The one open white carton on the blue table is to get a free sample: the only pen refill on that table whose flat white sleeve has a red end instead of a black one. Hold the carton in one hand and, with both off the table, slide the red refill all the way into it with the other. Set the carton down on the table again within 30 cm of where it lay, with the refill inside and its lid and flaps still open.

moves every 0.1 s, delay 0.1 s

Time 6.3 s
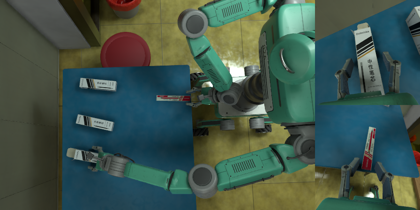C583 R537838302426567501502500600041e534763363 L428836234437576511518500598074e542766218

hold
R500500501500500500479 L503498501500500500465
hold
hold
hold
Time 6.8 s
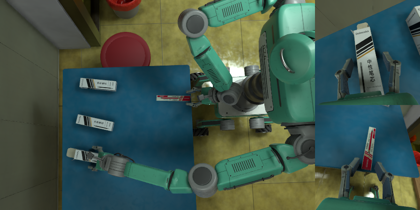C583 R537838302426567501502500600041e534763363 L428836234437577511518500598074e542766218

hold
hold
R501500501500500500497
hold
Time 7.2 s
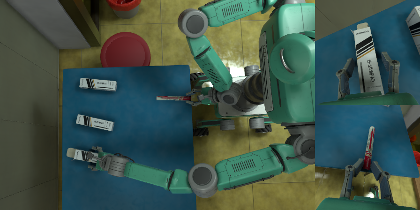C583 R537838302426567501502500600019e534763363 L428836234437577511518500598046e542767218

R501500501500500500491 L502498501
R501500501500500500491
R501500501500500500495 L502498501500500500496
R501500501500500500495
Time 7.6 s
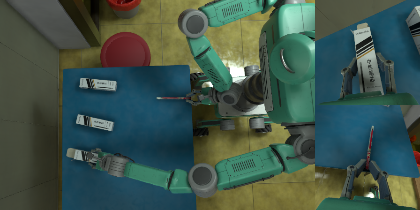C583 R537838302426567501502500600007e534763362 L428836234437577511518500598042e542767218

hold
hold
hold
hold
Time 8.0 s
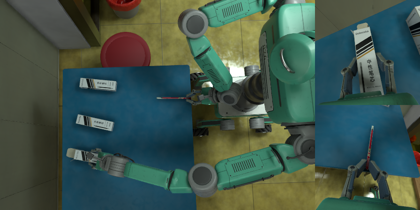C583 R537838302426567501502500600007e534763362 L428836234437577512518500598041e542767218

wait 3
L503498502
hold
hold
R501499501 L502497501
R501495501 L502494501
